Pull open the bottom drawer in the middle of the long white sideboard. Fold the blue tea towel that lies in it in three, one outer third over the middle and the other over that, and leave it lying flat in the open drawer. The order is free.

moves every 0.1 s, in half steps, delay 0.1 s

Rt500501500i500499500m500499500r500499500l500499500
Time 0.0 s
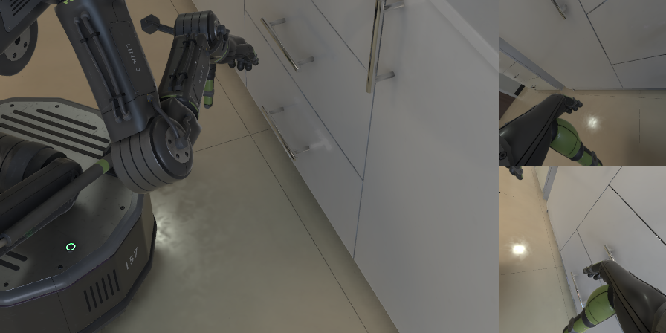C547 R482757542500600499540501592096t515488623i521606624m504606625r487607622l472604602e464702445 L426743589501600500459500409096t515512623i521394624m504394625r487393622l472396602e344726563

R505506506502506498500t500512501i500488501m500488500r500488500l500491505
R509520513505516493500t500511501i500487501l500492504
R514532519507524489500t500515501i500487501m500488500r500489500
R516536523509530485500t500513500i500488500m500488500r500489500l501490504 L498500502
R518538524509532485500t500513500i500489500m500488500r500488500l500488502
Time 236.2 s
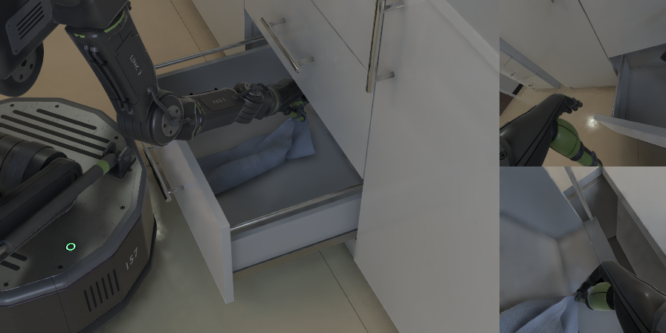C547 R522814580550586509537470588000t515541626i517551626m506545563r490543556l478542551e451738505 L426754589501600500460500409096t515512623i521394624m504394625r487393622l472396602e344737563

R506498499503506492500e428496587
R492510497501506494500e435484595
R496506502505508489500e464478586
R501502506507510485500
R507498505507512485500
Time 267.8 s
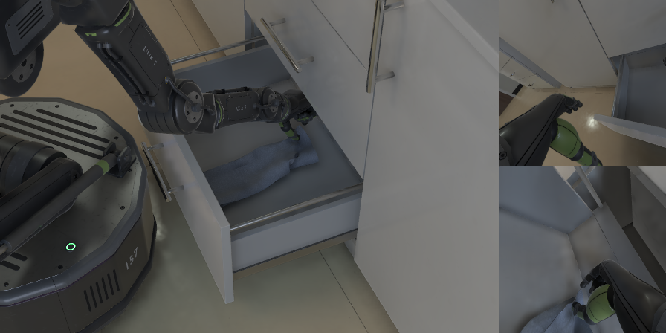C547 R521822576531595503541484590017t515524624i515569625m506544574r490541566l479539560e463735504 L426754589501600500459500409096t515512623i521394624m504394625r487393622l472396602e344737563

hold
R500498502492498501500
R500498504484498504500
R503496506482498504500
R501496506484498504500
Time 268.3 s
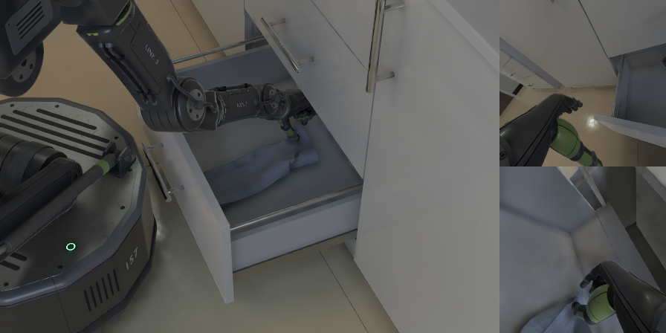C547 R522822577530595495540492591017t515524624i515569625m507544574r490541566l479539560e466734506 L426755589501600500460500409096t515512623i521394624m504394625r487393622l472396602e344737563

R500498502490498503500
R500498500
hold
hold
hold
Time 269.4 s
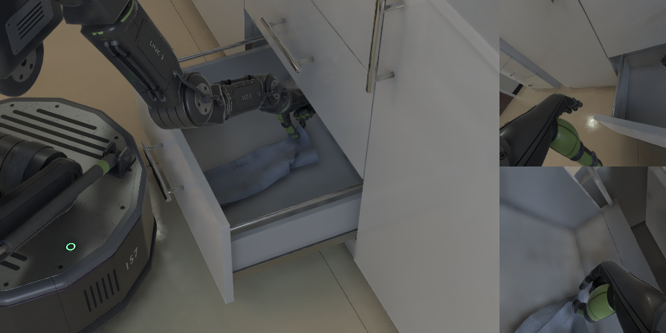C547 R521822576528595492540496592007t515530624i516561626m506544574r490541566l479539560e467733505 L426755589501600500459500409096t515512623i521394624m504394625r487393622l472396602e344737563

R500498496t500504500i501494500
R497498494i500494500
Rt499504500i500494500
R498498496t500504500i501494499
Rt500504500i501494498
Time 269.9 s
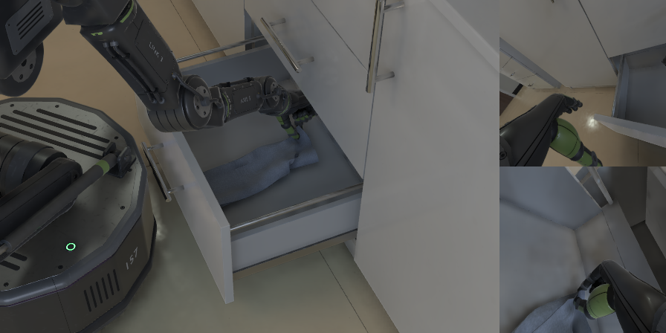C547 R521822575528595492540496592000t515535624i516554626m506544574r490541566l479539560e467733504 L426754589501600500459500409096t515512623i521394624m504394625r487393622l472396602e344737563

Rt500504500i501494498
Rt500505500i500496499
Rt500506500i500497500
Rt500507499i501496499
Rt500509499
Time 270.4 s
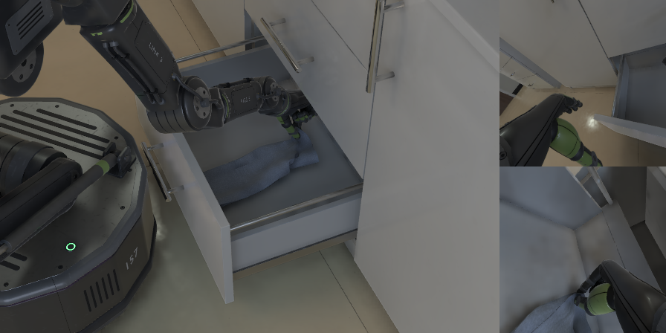C547 R520822575528595492540496592000t515537626i517551626m506544574r490541566l479539560e466733504 L426754589501600500459500409096t515512623i521394624m504394625r487393622l472396602e344737563

Rt501509497i501494498
Rt501515494i502487495m500500498r500500498l500500498
Rt502522491i503479491m500500497r500500497
Ri504479491m500500497l501500497
R500492498502502500500m500500497r500500497
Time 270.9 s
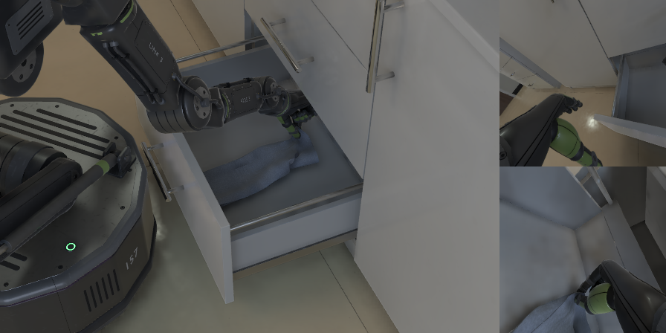C547 R521822575528596492540496592000t515538625i517551626m506544571r490541563l479539557e467733504 L426755589501600500459500409096t515512623i521394624m504394625r487393622l472396602e344737563

R501482494504502498500m500500497r500500497l501500497
R501476490506502497500m500500497
R501474488508502497500m500500497r500500497l500500498
R500476484508504495500m500500497l500500498
R502476482508504495500m500500497r500501497l500500498
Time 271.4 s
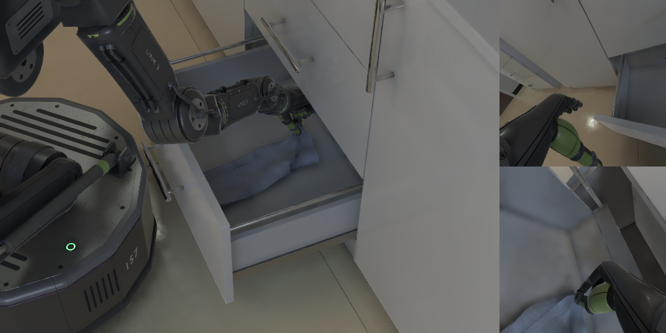C547 R521817572531595496542490590000t515538625i517551626m507544567r490540559l479539554e464735496 L426754589501600500459500409096t515512623i521394624m504394625r487393622l472396602e344737563

R502480482506502495500m500500497l500501498
R504480481506502495500r500501498l500501498
R504482480506504495500m500501498r500501498
R502482480504504496500l500501499
R503486486r500501499
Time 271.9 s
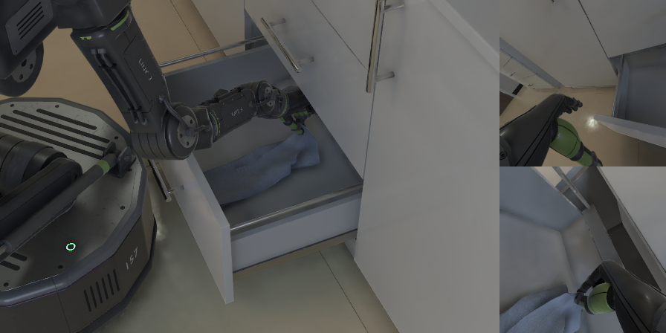C547 R522812567534594500544484588000t515538625i517551626m507545563r490542556l478541552e461735489 L426754589501600500459500409096t515512623i521394624m504394625r487393622l472396602e344737563

R501494494502502498500r499501499l500501499
R500498498
hold
hold
R501496490502500498500
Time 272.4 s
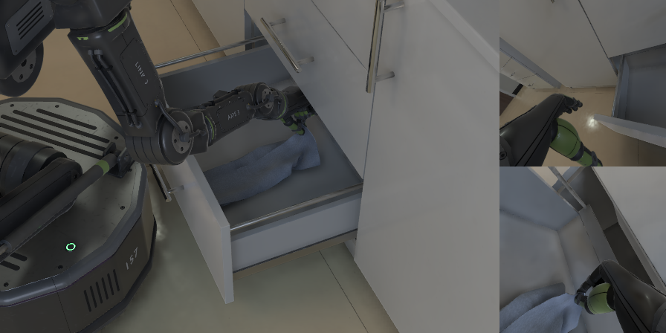C547 R522811566535594501544482588000t515538625i517551626m507545563r489543556l478542551e459736488 L426754589501600500459500409096t515512623i521394624m504394625r487393622l472396602e344737563

R504492478505500493500
R505492471505500491500
R505494471505500493500
R507494471506500495500
R509496473506500495500
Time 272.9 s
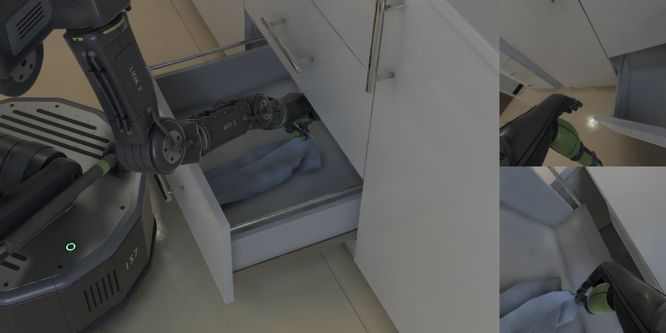C547 R523809559540592506543476587000t515538625i517551626m507545563r489543556l478542551e456736481 L426754589501600500459500409096t515512623i521394624m504394625r487393622l472396602e344737563

R509496473504500496500
R508498475502500498500
R507498485
hold
hold
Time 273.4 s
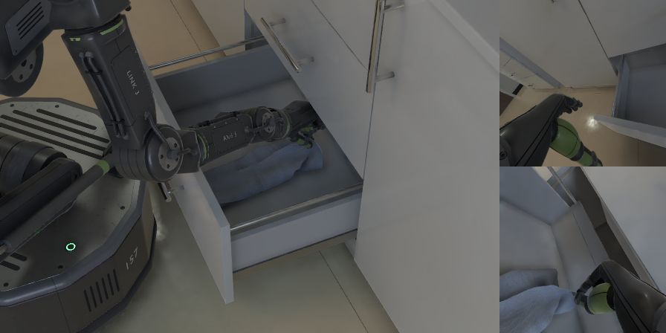C547 R525809554542591507543473586000t515538625i517551626m507545563r489543556l478542551e456735478 L426754589501600500459500409096t515512623i521394624m504394625r487393622l472396602e344737563

hold
R497504514498500502500
R497510526496500504500
R497514534494500505500
R497516534494500505500
R497516532494498505500
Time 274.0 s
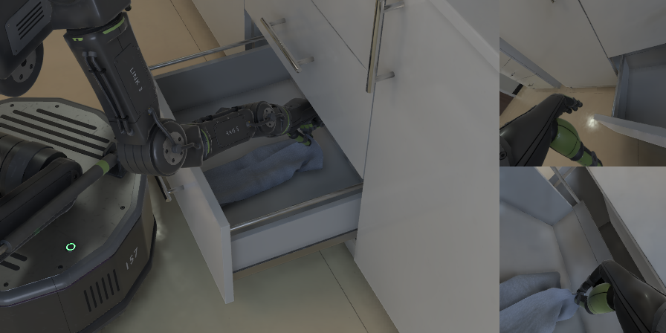C547 R525812560539592505543477587000t515538625i517551626m507545563r489543556l478542551e458736485 L426754589501600500460501409096t515512623i521394624m504394625r487393622l472396602e344737563

R497518528495496507500
R497520528495496507500
R497522528495496507500
R496522524497496506500
R498522518498498504500
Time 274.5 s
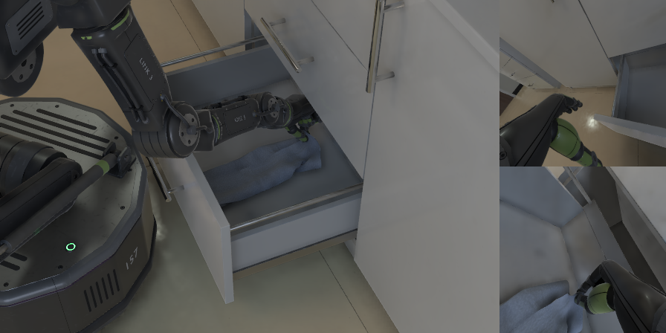C547 R524817567534594502542483589000t515538625i517551626m507545563r489543556l478542551e464735493 L426754589501600500460500409096t515512623i521394624m504394625r487393622l472396602e344737563

R497522514498498504500
R497520512498498504500
R499510508
R498502504
hold
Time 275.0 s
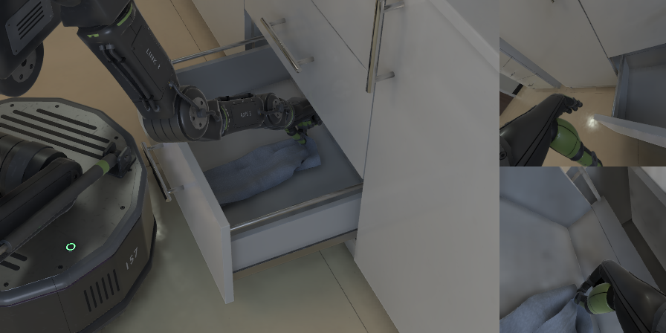C547 R523822570531595501541486590000t515538625i517551626m507545563r489543556l478542551e465734499 L426754589501600500459500409096t515512623i521394624m504394625r487393622l472396602e344737563

hold
R498486504
R495476509
R493480513
R491490515
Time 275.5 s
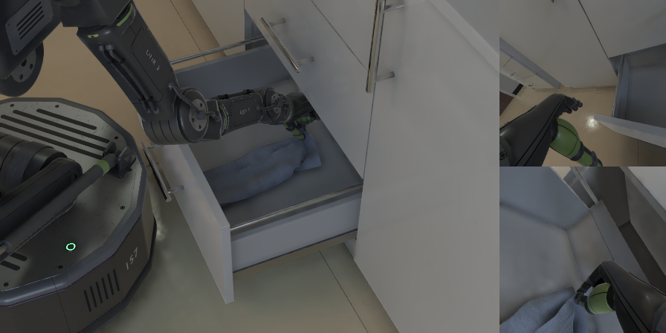C547 R522819572531595501541486590000t515538625i517551626m507545563r489543556l478542551e465734497 L426754589501600500459500409096t515512623i521394624m504394625r487393622l472396602e344737563

R494502517
R495512513
R497518506
R500518504
R500512500
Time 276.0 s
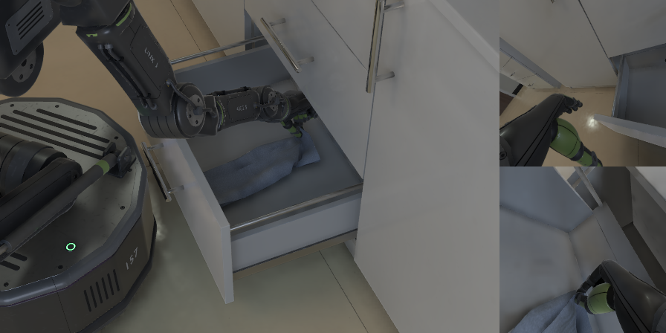C547 R521823575531595501541486590000t515538625i517551626m507545563r489543556l478542551e464735503 L426754589501600500459500409096t515512623i521394624m504394625r487393622l472396602e344737563

R500504500
hold
hold
R500498502
R501498506t502514494i502488495m500500502r500499502l500499501
R503498508t501499498i500504499m500499507r500499504l501498505
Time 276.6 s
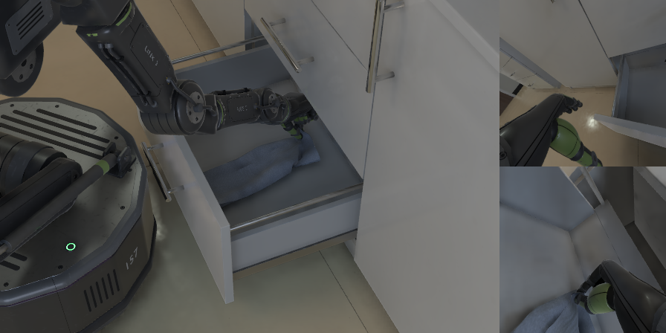C547 R522823575531595501541486590000t515538625i517551626m507545563r490542556l478541551e464735504 L426754589501600500459500409096t515512623i521394624m504394625r487393622l472396602e344737563

R503498506t500488499i498516500m500499507r501498508l501498508
R502498504t500487500i498518500m500500506r500499505
R503496506t500488500m500500502
R503496508t500495500i500506500m500500502r500500502l500500502
R503498506i500501500m500500502
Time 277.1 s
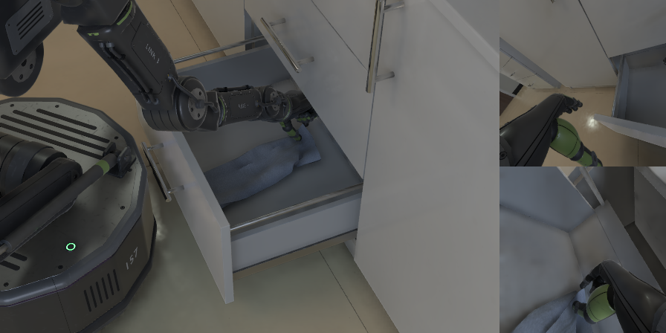C547 R523823577531595501541486590016t515525624i515569625m507544571r490540563l478539559e465734506 L426754589501600500459500409096t515512623i521394624m504394625r487393622l472396602e344737563

R500498504r500500502
Ri500499500m500500502r500500502
hold
hold
R500482498
R500464498
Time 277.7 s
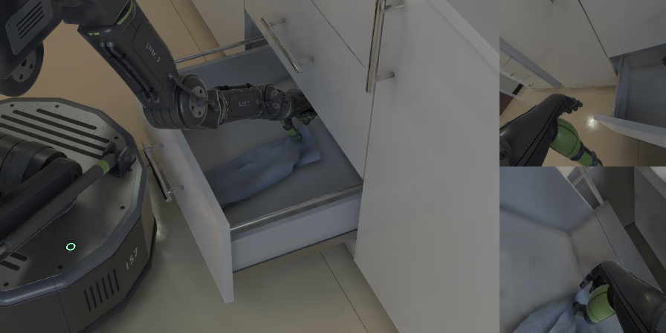C547 R522822577531595501541486590016t515525624i515568625m507544574r490540566l478539560e465734505 L426755589501600500459500409096t515512623i521394624m504394625r487393622l472396602e344737563

R499456492500504502500
R494460484501508508500
R489472469503514514500
R488484455504520520500
R489492449504524522500
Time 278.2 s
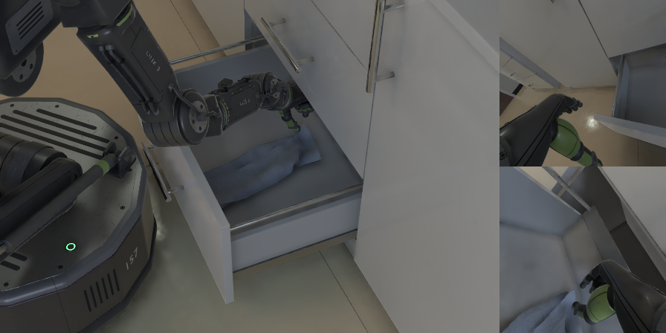C547 R520813571522598500551488585016t515525624i515568625m507544574r490540566l478539560e465734492 L426754589501600500459500409096t515512623i521394624m504394625r487393622l472396602e344737563

R491492449504526522500e498496456
R495496448504526520500e494496460
R499498450504526518500
R500502456502524516500
R500500464501520512500
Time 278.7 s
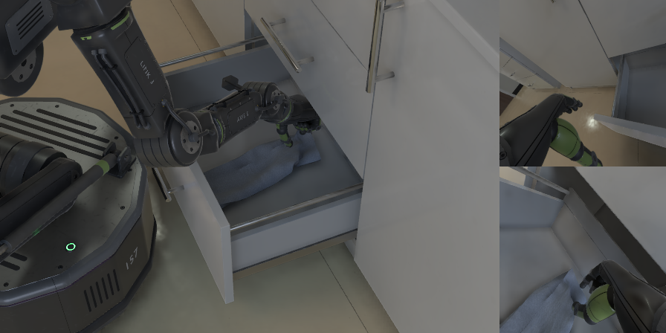C547 R519812558506600501570495571016t515525624i515568625m507544574r490540566l478539560e462734482 L426754589501600500459500409096t515512623i521394624m504394625r487393622l472396602e344737563

R500500480501512508500
hold
hold
hold
R507510507498512498500
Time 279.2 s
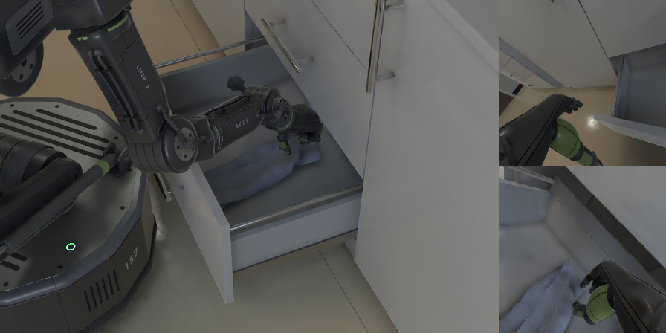C547 R518813555501600501575498566016t515525624i515568625m507544574r490540566l478539560e462734481 L426754589501600500460500409096t515512623i521394624m504394625r487393622l472396602e344737563

R509520513500522498500
R505526514500520500500
R505526508500512500500
R502526504500506498500
R500526502
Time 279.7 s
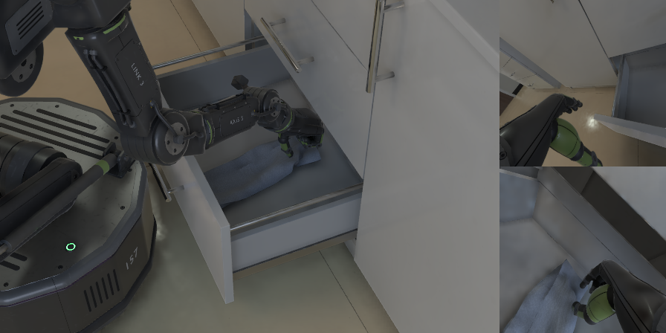C547 R520819557502600501583498555016t515525624i515568625m507544574r490540566l478539560e457737491 L426754589501600500460500409096t515512623i521394624m504394625r487393622l472396602e344737563

R498526502
R500524500
R500514500
hold
hold
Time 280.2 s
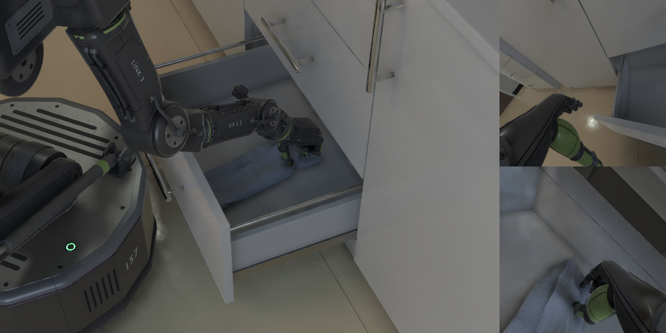C547 R520824557502600501583498555016t515525624i515568625m507544574r490540566l478539560e457737494 L426754589501600500460500409096t515512623i521394624m504394625r487393622l472396602e344737563

hold
hold
R500500500
R500502500t500501501
hold
R500502500
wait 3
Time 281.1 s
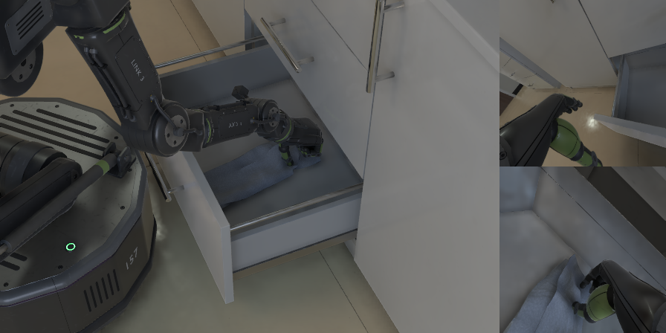C547 R520825557502600501583498555016t515525625i515568625m507544574r490540566l478539560e457737495 L426754589501600500459501409096t515512623i521394624m504394625r487393622l472396602e344737563

R500502500496500504500t501501499
R500502502493500511500
R500502502495500509500
hold
R498502498498500500500t500499500
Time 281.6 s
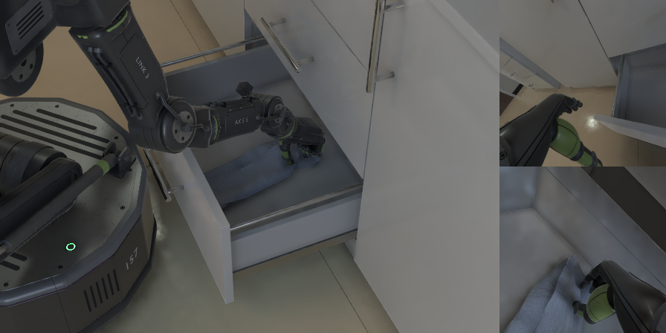C547 R520825557497600498583504555015t515526624i515568625m507544574r490540566l478539560e460736496 L426754589501600500459501409096t515512623i521394624m504394625r487393622l472396602e344737563

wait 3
R498502498500500500500
R498504498502500496500
R498506498504500496500
R498504498502500498500
R498504498
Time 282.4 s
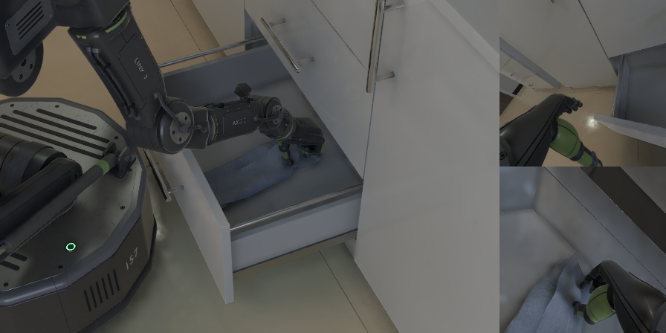C547 R520825557500600499583501555016t515525624i515568625m507544574r490540566l478539560e459736495 L426754589501600500459501409096t515512623i521394624m504394625r487393622l472396602e344737563

Rt499500500i499501500
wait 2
Rt500491500i500509500
R500504500t500487500i500514500
R502506502t500486500i500515500
R502504504t500488501i500513500
R502504504t500490501i500511500
